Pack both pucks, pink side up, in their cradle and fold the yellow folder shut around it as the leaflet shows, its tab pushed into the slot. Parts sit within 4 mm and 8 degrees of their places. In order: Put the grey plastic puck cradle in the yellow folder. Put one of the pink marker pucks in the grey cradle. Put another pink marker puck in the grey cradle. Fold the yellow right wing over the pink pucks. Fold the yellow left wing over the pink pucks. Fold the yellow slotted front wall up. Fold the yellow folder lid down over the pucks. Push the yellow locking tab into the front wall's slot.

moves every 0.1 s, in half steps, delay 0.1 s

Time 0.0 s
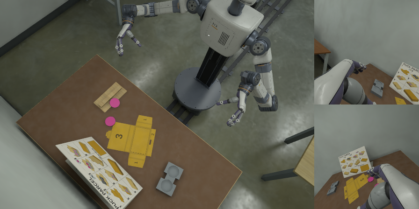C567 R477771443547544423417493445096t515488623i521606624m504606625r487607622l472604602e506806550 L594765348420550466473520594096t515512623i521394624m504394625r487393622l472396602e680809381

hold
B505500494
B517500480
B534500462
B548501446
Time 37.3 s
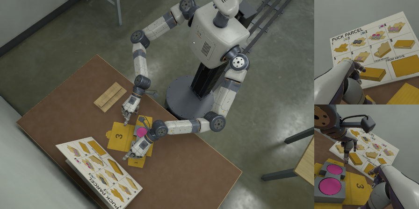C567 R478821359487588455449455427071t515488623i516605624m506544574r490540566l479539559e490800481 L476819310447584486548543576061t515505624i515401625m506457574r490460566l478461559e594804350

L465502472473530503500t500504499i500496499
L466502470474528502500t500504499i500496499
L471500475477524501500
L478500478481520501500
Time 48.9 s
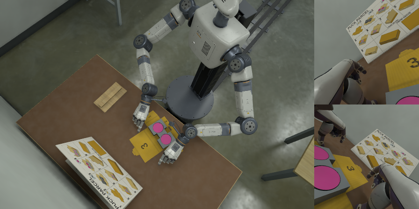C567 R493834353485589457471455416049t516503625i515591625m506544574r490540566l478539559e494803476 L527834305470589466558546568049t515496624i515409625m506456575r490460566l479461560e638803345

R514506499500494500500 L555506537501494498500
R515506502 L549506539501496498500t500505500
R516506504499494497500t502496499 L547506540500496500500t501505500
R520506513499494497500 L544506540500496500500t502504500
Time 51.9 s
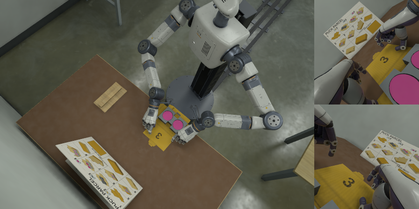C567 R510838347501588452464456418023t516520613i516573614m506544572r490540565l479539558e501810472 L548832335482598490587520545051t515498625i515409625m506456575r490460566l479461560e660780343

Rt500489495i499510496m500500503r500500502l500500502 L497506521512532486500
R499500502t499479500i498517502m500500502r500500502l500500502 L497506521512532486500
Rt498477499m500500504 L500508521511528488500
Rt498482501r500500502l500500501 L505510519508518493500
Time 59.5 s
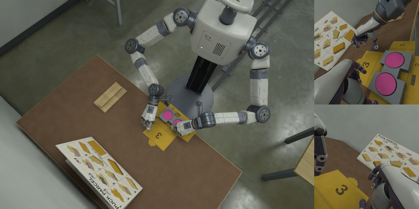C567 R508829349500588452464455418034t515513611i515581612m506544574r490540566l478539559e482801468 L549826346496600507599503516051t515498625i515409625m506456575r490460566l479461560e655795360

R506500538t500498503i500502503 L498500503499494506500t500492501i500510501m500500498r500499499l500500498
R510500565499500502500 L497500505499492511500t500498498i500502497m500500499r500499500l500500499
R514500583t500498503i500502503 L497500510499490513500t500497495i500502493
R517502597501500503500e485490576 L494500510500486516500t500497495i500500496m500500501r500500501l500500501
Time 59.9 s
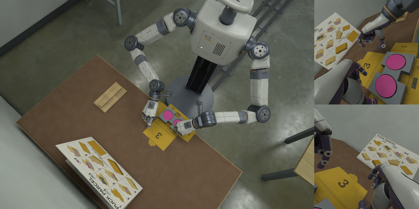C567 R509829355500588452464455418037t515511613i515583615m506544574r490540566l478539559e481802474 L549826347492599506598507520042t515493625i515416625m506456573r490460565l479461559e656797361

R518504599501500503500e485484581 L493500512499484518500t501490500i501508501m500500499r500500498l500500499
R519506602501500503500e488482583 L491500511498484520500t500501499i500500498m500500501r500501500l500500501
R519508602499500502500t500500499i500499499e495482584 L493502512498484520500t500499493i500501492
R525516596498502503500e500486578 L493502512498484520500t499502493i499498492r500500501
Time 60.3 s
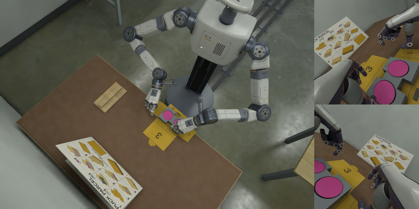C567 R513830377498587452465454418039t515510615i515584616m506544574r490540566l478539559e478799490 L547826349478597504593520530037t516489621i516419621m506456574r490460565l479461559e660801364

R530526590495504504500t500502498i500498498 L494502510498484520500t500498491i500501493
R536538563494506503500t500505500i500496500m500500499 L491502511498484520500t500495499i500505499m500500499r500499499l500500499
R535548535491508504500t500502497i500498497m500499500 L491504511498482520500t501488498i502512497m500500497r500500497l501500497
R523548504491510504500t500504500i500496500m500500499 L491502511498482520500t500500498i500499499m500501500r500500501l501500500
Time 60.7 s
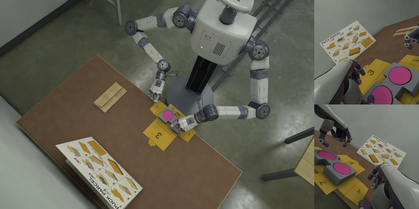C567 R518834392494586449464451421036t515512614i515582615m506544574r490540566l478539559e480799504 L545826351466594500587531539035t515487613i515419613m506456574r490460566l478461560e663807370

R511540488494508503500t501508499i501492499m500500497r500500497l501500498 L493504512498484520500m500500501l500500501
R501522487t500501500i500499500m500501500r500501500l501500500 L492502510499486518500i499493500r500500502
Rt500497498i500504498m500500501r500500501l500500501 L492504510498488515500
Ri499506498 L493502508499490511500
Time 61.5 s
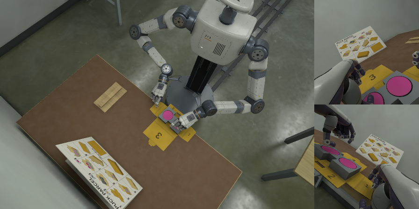C567 R520842390490583445461446426034t515513611i515581612m506543574r490540566l478539560e487807504 L542828354449586492571547552035t515487611i515419612m506456574r490460566l478461560e664819384

R488488477 L500524500
R494480485502496501500e484488484 L500520500
R499474490502492501500 L500518500
R501472489503484504500
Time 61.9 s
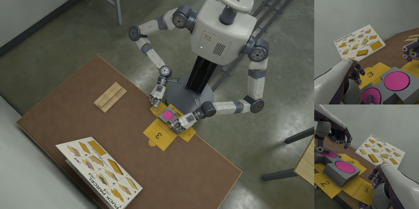C567 R519840386491583446462446425035t515512611i515581612m506543574r490540566l478539560e486807500 L542832354449585492571548552034t516487611i515419612m506456574r490460566l478461560e664820386

R502468483504478505500 Lt499502500
R505468475504472500500
R509466471505470496500
R511468467503470495500t500501500 Lt499504500
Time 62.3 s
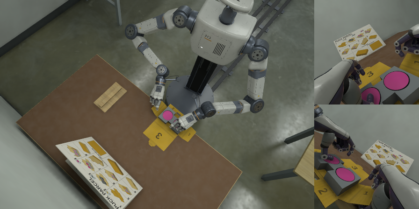C567 R520833382498585447475448418035t515512611i515581612m506543574r490540566l478539560e481801498 L542832354449586492571547552033t516485611i515419612m506456574r490460566l478461560e664820385

R513472464503470495500 Lt499504501
R512476461504472497500 Lt499505501
R513480459503472499500
R513484457503474499500
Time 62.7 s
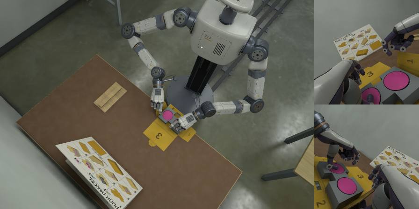C567 R523828375510586450491450414035t515512611i515581612m506543574r490540566l478539560e475794492 L542832354449586492571547552033t516486611i515419612m506456574r490460566l478461560e664820385

R512488458503476499500 Lt499506500
R513494459504476500500
R513498459503476502500t500501499
R513504459503478504500 L502510501t498506501
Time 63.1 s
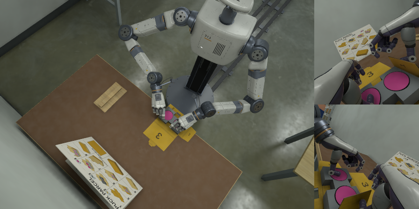C567 R526826367519587454506452412035t515512611i515581612m506543574r490540566l478539560e472788482 L542832354449586492571547552034t515487610i515419612m506456574r490460566l478461560e664820385

R512512466502482505500
R513520473500486504500t501501500
R511526481500492504500
R507530488499496506500
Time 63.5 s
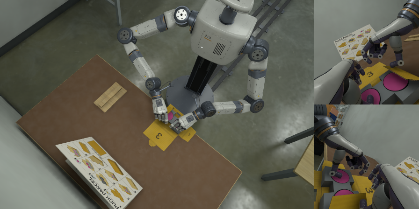C567 R528829361521588457518453414034t515513610i515581612m506543574r490540566l478539560e471784473 L542832354449586492571547552035t515487610i515419612m506456574r490460566l478461560e664820385

R503528495499498506500t500500501
R501520498
Lt500506501
hold
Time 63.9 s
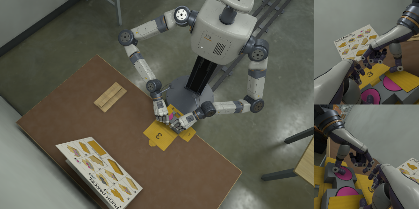C567 R529832360519588457521453414033t515514610i515581612m506543574r490540566l478539560e472786471 L542832354449586492571547552035t514487611i515419612m506456574r490460566l478461560e664820385

Rt500497501
hold
L501500498
Rt499497501 L504482497500498500500
Rt499496501 L528476495498500503500
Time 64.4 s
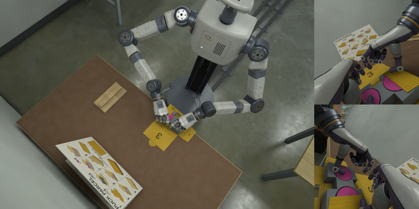C567 R529832360519588457521454414033t516514610i515581612m506543574r490540566l478539560e472786471 L542832354449586492571547552037t515490611i515419612m506456574r490460566l478461560e664820385

L568486492495506504500t500499500
Rt499495501 L602506490493510505500t501496499
L613516490492512507500t501495499
L599528486493508505500
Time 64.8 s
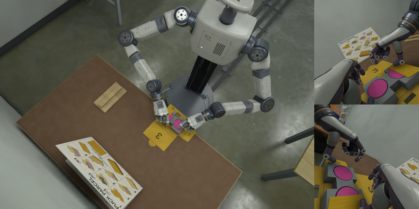C567 R529832360519588457521454414033t516514611i515581612m506543574r490540566l478539560e472786471 L554829353447584491572550548038t515491611i515419612m506456574r490460566l478461560e677816385

Rt499495501 L570542477493500501500t500499500
L540554469494494499500
Rt499494501 L516554468497492498500
L497542469497492498500
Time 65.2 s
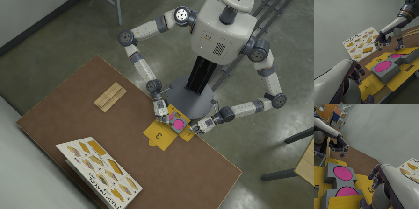C567 R529832360519588457521454414033t515514611i515581612m506543574r490540566l478539560e472786471 L569837349445583487571554545035t515488611i515419612m506456574r490460566l478461560e692809388

Rt499494502 L478522474498496499500
Rt499494502 L472500480
L481482489
R496512500t499493501 L489474496499506497500
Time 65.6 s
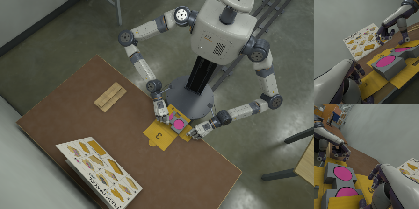C567 R529832360519588457521454414034t515513611i515581612m506543574r490540566l478539560e472786471 L567841343446583485570554546036t515489611i515419612m506456574r490460566l478461560e688812388

L486470497497514496500
L483468498493522492500t499499502i500498502
L478468502490526490500
L478472506489528487500t498499504i500497504
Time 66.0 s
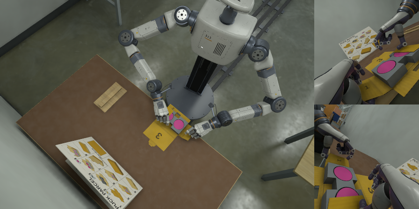C567 R529831360519588457521454414034t515513611i515581612m506543574r490540566l478539560e472786471 L565837344448584487575553539039t516491612i515418612m506456574r490460566l478461560e688805380

L481476510490528485500t499500504
Rt498493501 L483476511488526484500t500502506i500498505
L482478513486526483500t500501504e477434446
Rt498493500 L481480514485528485500t499500504i500497505e476438452
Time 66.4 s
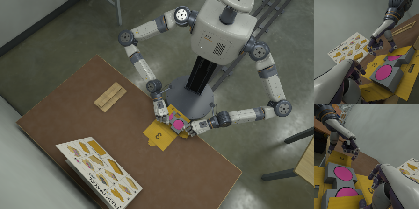C567 R529831360519588457521454414034t515513611i515581612m506543574r490540566l478539560e472786471 L561831346454588489586548520041t514492617i515415617m506456574r490460566l478461560e685793368

L481482514484528487500t499498502i500498503e477446460
Rt499494500 L480488519483528489500t502497503i500497505
L480488519483526490500t503498502
L480490519483526490500t502501502i500497503
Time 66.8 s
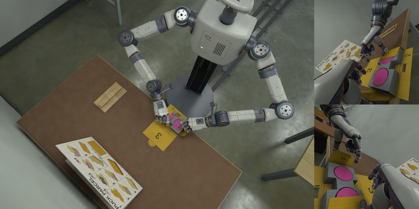C567 R529832360519588457521454414035t515512610i515581612m506543574r490540566l478539560e472786471 L558828349460591486592540495044t514493622i515411623m506456574r490460566l478461560e680782360

Rt499493500 L479490521483526490500t501502502
Rt499492500 L479492521482528492500t501504501i500497501
L482492520482528492500t503504501
Rt499492501 L484496521481526494500t505505500i500497500
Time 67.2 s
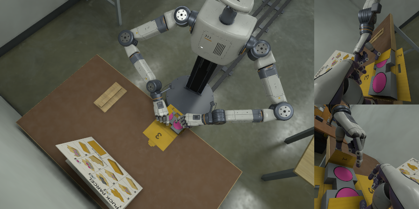C567 R529832360519588457521454414036t514511610i515581612m506543574r490540566l478539560e472786471 L554826353462591482591532473050t516497624i515407625m506456574r490460566l478461560e675777356

L485498524481524497500t503503500
Rt500492501 L485500526482524499500t501504500i500497500
L485502526481524501500t499503500
L488504525479524500500t498504500i500496500
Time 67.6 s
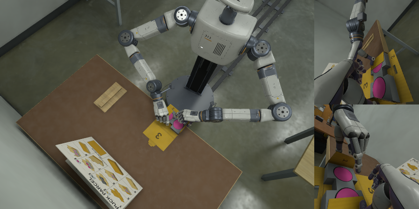C567 R529831360519588457521454414037t514511610i515581612m506543574r490540566l478539560e472786471 L551825358461589476585526454057t518502624i515404625m506456574r490460566l478461560e671774353

L488504525479524500500t498502500
L488506525478524502500t498503500i500496500
Rt501492501 L488510525479520504500
L487512523478518506500t499501500i501497499
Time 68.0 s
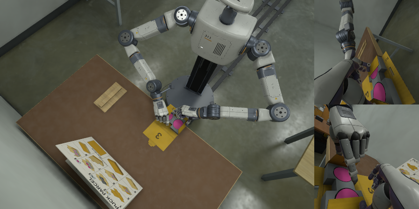C567 R529831360519588457521454414037t514510610i515581612m506543574r490540566l478539560e472785471 L549826363455584470576518438066t516509623i515399625m506456574r490460566l478461560e668774352

L487516523478514506500t499498500i500498499
R499514502498502499500 L487520520477510504500t499498500i500496499
Rt502493501 L487526516478504502500
L487526511481498501500t500498500
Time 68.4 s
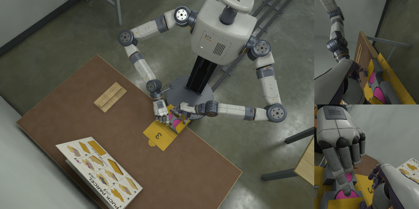C567 R529831360518588457521454414038t514509610i515581612m506543574r490540566l478539560e472785471 L547828366450578463570511430067t515510623i515400626m506456574r490460566l478461560e666777353

L490526506483492498500t501497501
Rt503493501 L490524501486490497500
L491524500489490496500t502496501
L492520498492492498500
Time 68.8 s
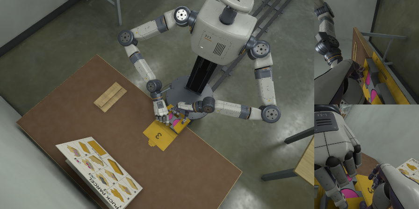C567 R529831360518588457521453414038t514509610i515581612m506543574r490540566l478539560e472786471 L545833368453573450573501432069t514510623i515396624m506456574r490460566l478461560e664786356

R500514500t503493501 L497512498t503497500
Lt504499500i502498500
Rt504493501 Lt505500500i503498500
hold
Lt506500500
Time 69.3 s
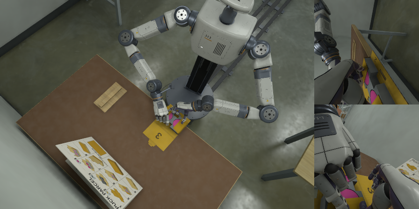C567 R529831360518588456521453414038t514509610i515581612m506543574r490540566l478539560e472786471 L545834368454571447575499434068t513509622i514395624m506456574r490460566l478461560e663789357

Rt503493501 Li504498500
hold
hold
hold
Li504499500
hold
hold
hold
Li504499500
hold
hold
hold
Li505499500
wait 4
Li504500500
Li504501501
Li504503501
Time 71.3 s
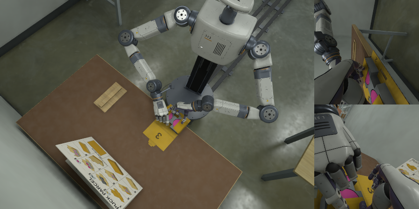C567 R529831360518588456521453414038t514509610i515581612m506543574r490540566l478539560e472786471 L545833367454571447575500434069t514509622i515394623m506456574r490460566l478461560e663789357

Li504504502
Li504505502
Li504507502
Li504507502
Li504508502
Li504509503
Li504510503
Li504512504
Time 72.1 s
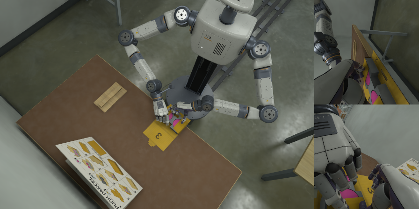C567 R529831360518588456521453414038t514509610i515581612m506543574r490540566l478539560e472786471 L544833368453571447575500434069t515510622i515396624m506456574r490460566l478461560e663789357

Li504513503
hold
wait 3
R489502512504506497500e495494513
R478490524506512494500
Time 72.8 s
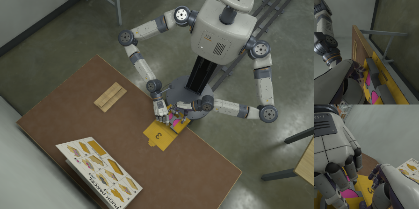C567 R529831360518588456521453414038t514509610i515581612m506543574r490540566l478539560e472786471 L544833368453571448575500433067t515510622i515400625m506456574r490460566l478461560e663789357

R472482542502522492500
R479482555498530492500t499501501i500501501
R487488564495536493500t498507501
R492494564492540493500t498508501
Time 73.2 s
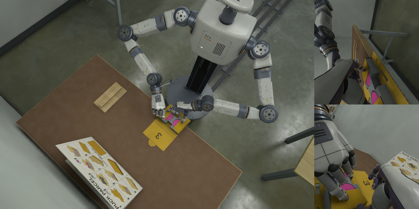C567 R524828369515588455505454411044t517504611i515582612m506543574r490540566l478539560e471787480 L544833368453571448575500433067t515510622i515400625m506456574r490460566l478461560e663789357

R497500563491540495500e527544567
R501504560491540495500i500500501e528540557
R507506554490540494500e534546546
R514512549489540496500t500500501e544558536
